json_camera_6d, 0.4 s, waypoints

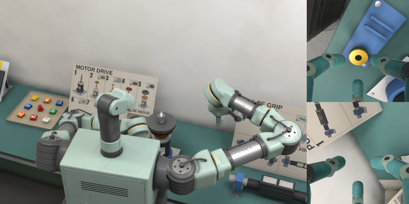R 275 48 1805, 22 35 91, -95 30 12, 43, tips 0 -29 147, 25 15 146, -25 14 147. L -41 287 1894, 9 79 61, -66 -41 63, 43, tips 0 29 147, 26 -15 147, -26 -15 146. Base. Camera 2258, -1 -78 -62
{"right": {"position": [0.275, 0.048, 1.805], "rotation": [0.231, 0.887, -0.400, -0.947, 0.298, 0.115], "gripper": 0.043, "thumb": [0.000, -0.029, 0.147], "index": [0.025, 0.015, 0.146], "middle": [-0.025, 0.014, 0.147]}, "left": {"position": [-0.041, 0.287, 1.894], "rotation": [-0.749, 0.457, -0.480, -0.656, -0.412, 0.632], "gripper": 0.043, "thumb": [0.000, 0.029, 0.147], "index": [0.026, -0.015, 0.147], "middle": [-0.026, -0.015, 0.146]}, "base": [0.000, 0.000, 0.000]}

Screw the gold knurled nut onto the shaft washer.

{"right": {"position": [0.273, 0.047, 1.803], "rotation": [0.231, 0.887, -0.399, -0.947, 0.299, 0.116], "gripper": 0.043, "thumb": [0.000, -0.029, 0.146], "index": [0.026, 0.015, 0.147], "middle": [-0.025, 0.014, 0.146]}, "left": {"position": [-0.039, 0.315, 1.915], "rotation": [-0.752, 0.413, -0.513, -0.659, -0.467, 0.590], "gripper": 0.043, "thumb": [0.000, 0.029, 0.146], "index": [0.026, -0.015, 0.147], "middle": [-0.026, -0.015, 0.146]}, "base": [0.000, 0.000, 0.000]}
